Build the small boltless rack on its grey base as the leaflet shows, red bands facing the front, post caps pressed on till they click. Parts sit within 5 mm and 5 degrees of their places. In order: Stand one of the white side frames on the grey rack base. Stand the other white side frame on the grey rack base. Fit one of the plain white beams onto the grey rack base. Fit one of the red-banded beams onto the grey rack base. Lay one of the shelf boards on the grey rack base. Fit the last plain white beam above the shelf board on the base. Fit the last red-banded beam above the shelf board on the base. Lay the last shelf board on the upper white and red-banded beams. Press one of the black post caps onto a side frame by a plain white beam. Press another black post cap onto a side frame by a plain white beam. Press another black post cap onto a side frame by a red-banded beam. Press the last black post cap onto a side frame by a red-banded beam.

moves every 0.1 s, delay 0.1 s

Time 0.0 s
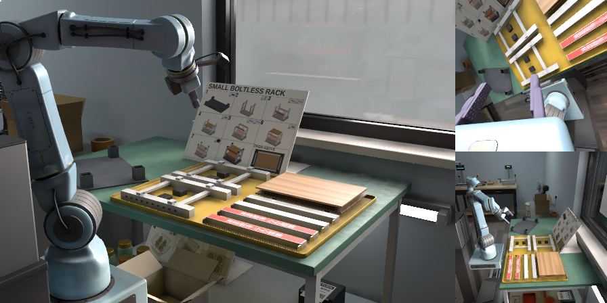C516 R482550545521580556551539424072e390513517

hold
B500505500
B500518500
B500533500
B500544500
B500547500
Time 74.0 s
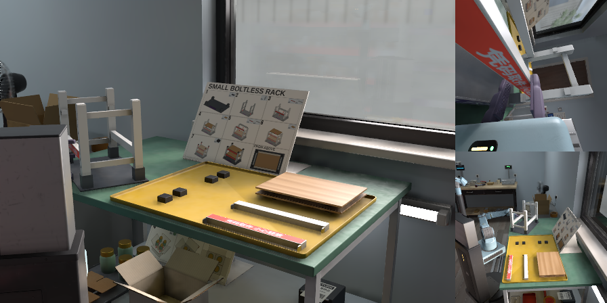C516 R379596633600501506501400500034e282612566

R492498496
R488496494500499499500
R485490492
R486482492
R492470495499500500500
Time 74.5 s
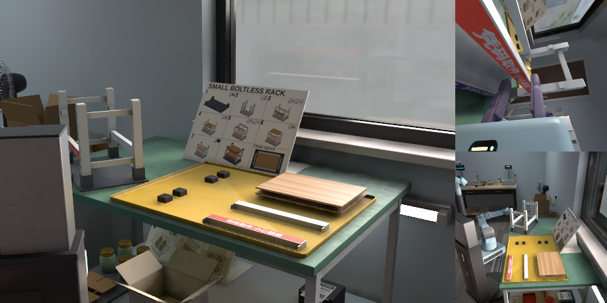C516 R373591630600500507500400500034e280611560

R501460498497500500500
R513456500494499500500e505460505
R522457501491498500500
R531459502488497500500
R537460502485496499500
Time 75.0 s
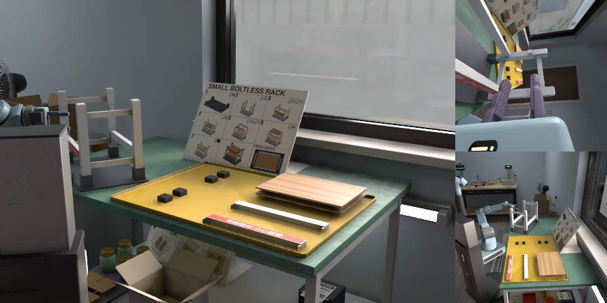C516 R381568630600501509500401514034e284590563

R540461502484495499500
R539462502484495499500
R540463500484496499500
R539466500483496498500e526453504
R539472499483495498500e527456501
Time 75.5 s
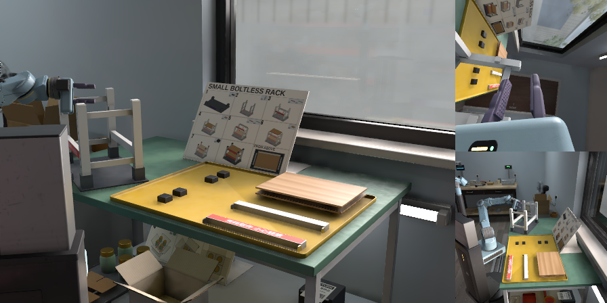C516 R403548631599503517495410543034e296563567

R540477498483495499500e527461502
R540483498482495498500e527466503
R540486497481495498492e528468503
R538489496482495498500e528470501
R537489495483495497500
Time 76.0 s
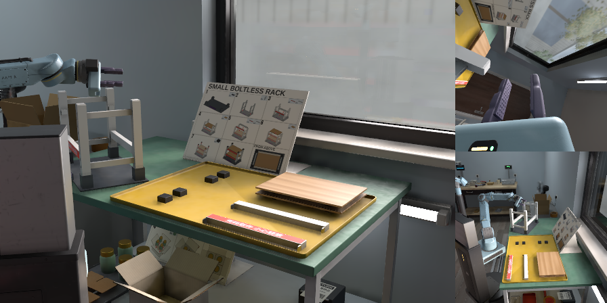C516 R425538630597507524487430570027e311544568

R538489494482494497500
R537489494482494498500
R536489493482495497500
R536489492482495497500
R534491491482495497500
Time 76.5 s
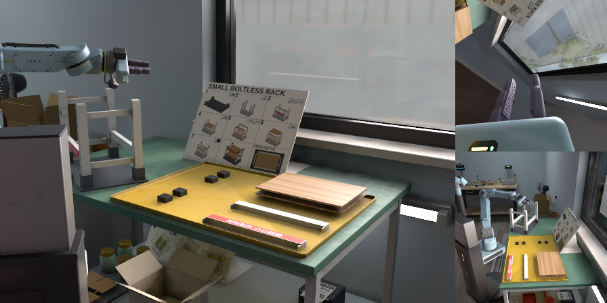C516 R445533626594511531476459588026e329529566

R534492490482494497500
R533496491482494497500
R533500489483494496500
R532505488483494496500
R530509488482494496500
